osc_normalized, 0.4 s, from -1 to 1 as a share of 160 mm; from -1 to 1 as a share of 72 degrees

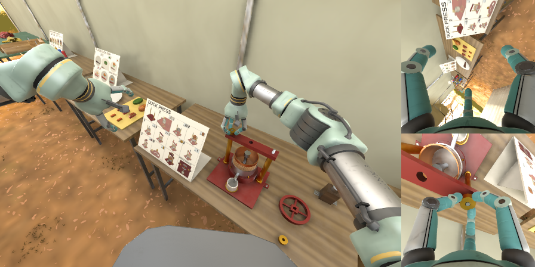R 638 -80 254, -1 0 -100, 52 85 0, 25, tips 0 -21 146, 18 6 145, -14 16 145. L 509 343 442, 64 18 -74, -71 -22 -67, 130, tips 0 74 147, 63 -36 147, -63 -36 147. Base. Head 6 44. Camera 109 10 736, 72 7 -70, 10 -100 0

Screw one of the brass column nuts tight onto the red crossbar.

[-0.003, 0.008, 0.001, -0.006, -0.005, -0.259, 0.90, 0.000, 0.028, -0.016, -0.022, 0.004, -0.005, 0.002, -0.057, -0.020, 0.001, 0.002, -0.001, 0.000, 0.000, 0.000, -0.84, 0.000, 0.000, 0.000, 0.000, 0.000, 0.000, 0.000, 0.000, 0.000, 0.001, 0.001, 0.001, 0.000, 0.000]
